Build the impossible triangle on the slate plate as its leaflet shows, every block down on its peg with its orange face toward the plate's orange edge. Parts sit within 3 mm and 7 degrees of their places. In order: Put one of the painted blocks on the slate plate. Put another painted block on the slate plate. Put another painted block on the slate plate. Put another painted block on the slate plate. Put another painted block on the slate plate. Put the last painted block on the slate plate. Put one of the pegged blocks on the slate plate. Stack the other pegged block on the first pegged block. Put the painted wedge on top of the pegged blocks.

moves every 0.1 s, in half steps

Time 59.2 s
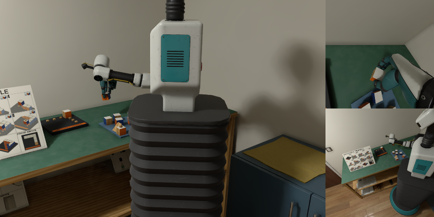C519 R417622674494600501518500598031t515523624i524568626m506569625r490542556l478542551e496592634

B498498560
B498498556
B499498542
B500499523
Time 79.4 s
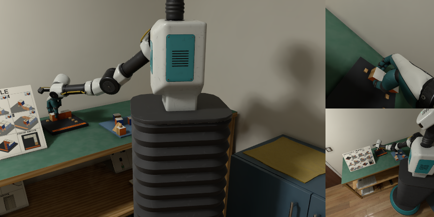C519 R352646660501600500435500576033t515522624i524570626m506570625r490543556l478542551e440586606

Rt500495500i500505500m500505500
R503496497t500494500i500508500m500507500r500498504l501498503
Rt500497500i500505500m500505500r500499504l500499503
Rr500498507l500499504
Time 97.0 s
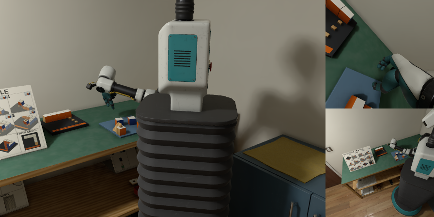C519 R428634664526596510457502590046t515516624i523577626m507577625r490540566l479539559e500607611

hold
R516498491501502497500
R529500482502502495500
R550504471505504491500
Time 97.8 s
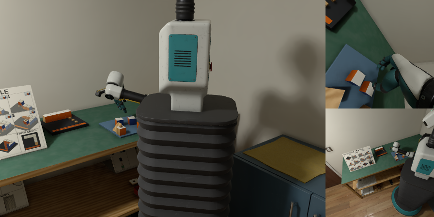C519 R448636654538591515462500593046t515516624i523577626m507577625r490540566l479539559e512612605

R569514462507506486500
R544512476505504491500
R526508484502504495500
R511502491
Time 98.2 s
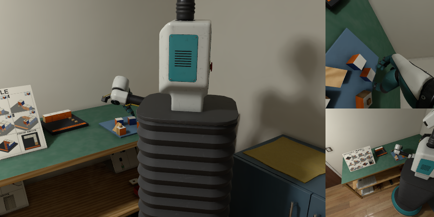C519 R457639650543589516465500594046t515516624i523577626m507577625r490540566l479539559e519614600

R502500495501500497500
R499498498
R499498498
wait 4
R497498499
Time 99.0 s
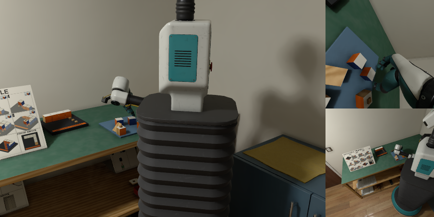C519 R457639650544588517465500594046t515516624i523577626m507577625r490540566l479539559e520614599

hold
hold
R499498498
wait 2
R499508498500502500500
R498520496
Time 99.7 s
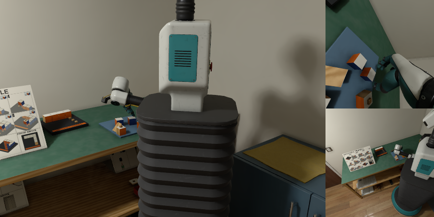C519 R457640650544588517465500594046t515516624i523577626m507577625r490540566l479539559e519614599

R498532496
R499534498
R499532498
R499526498
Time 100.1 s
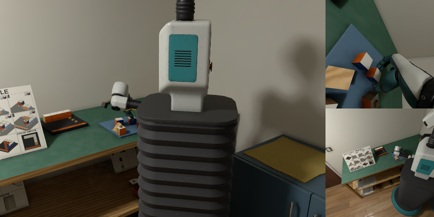C519 R456646650544588516466500594046t515516624i523577626m507577625r490540566l479539559e520615597

R499518498
R499512498
R499504498
hold
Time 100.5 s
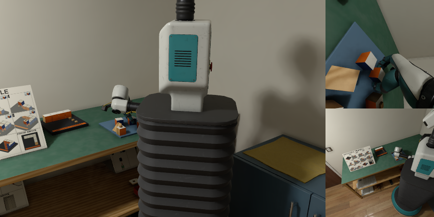C519 R456649650544588516465500594046t515516624i523577626m507577625r490540566l479539559e520615596

hold
Rt500506500i500494500m500494500
Rt500512500i500487500m500488500
Rt500512500i500487500m500488500
R499498498t500511500i500493500m500495500
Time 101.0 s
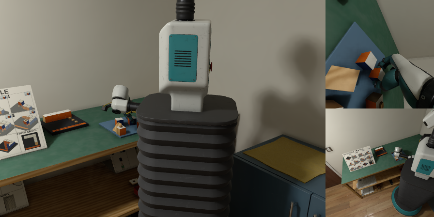C519 R456649650544588516465500594032t515522625i524569626m507569626r490540566l479539559e520615596

Rt500505499i500498499m499499499
Rt501512497i499495498m499496498r500500498l500500498
Rt502518495i499492497m499492497r500500497
Rt502518495i499491497m500492497l501500497
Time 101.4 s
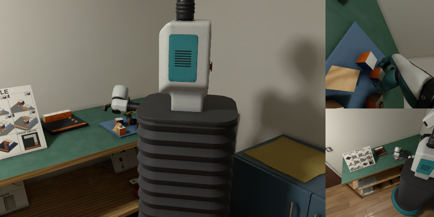C519 R456650650544588516465500594031t515523625i524569626m506569626r490540564l479539558e520615596

R499494498t502519495i499489497m500490497r500500497
R499482498r500500497l501501498
R499464498l500500498
R494440501500496500500r500500497l500500498
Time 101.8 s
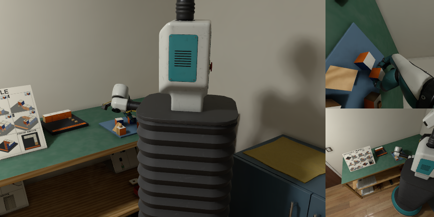C519 R456647650544588516465500594031t515523625i524568625m507569626r490540561l479540555e520615597

R485426507499488498500
R462432522499472498500r500501497l500501498
R439450534500454500500
R424466541500444500500
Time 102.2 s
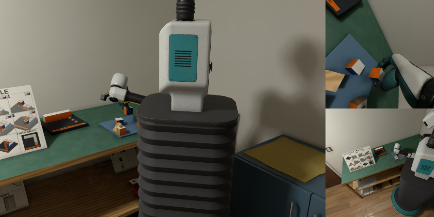C519 R450635654541588523450500587031t515523625i524568625m507569626r490541558l478540553e517613603

R421472538500442500500r500501498l500501498
R417478531500442500500
R417482524498440501500
R413490517498440501500r500502499
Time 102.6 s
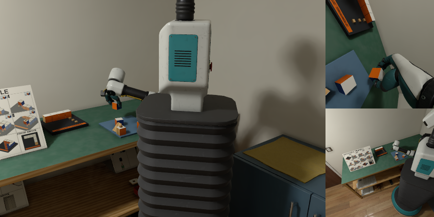C519 R434631661530588537421501561031t515523625i524568625m507569626r490541556l478541551e513610610

R412494513499440503500
R409500508499440503500
R408502506499440503500
R405504503498440501500
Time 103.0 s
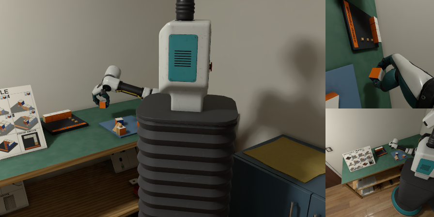C519 R416631664513588545403502526031t515523625i524568625m507569626r490543556l478541551e506607614

R407504503498440501500
R406506501499440503500
R408506500499442503500
R409508497499442503500
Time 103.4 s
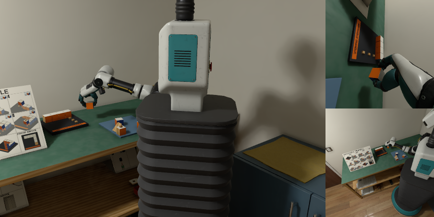C519 R397633665496589546401502487031t515523625i524568625m507569626r490543556l478541551e494603617

R412508496499444503500
R419508495499446503500
R424506497499448503500
R437502496499456503500
